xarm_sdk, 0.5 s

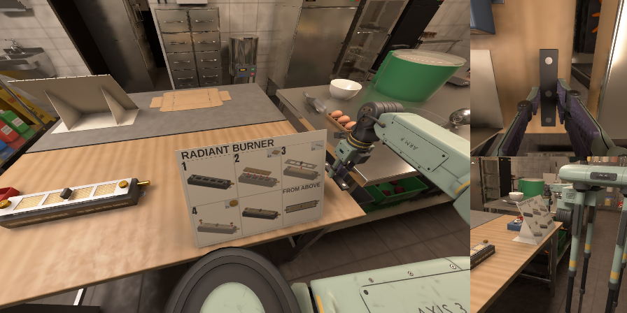R 594 -396 66, 0 0 -100, 17 -98 0, 25. Base. Camera 237 -3 528, 70 -3 -71, -4 -100 0
arm.set_servo_cartesian([594.0, -396.4, 65.6, -180.0, -0.3, 10.0])
arm.set_gripper_position(180)
base.move(0.0, 0.0, 0.0)

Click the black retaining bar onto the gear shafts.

arm.set_servo_cartesian([639.1, -386.4, 151.1, -179.9, -0.2, 20.5])
arm.set_gripper_position(106)
base.move(-0.1, 0.2, 0.0)
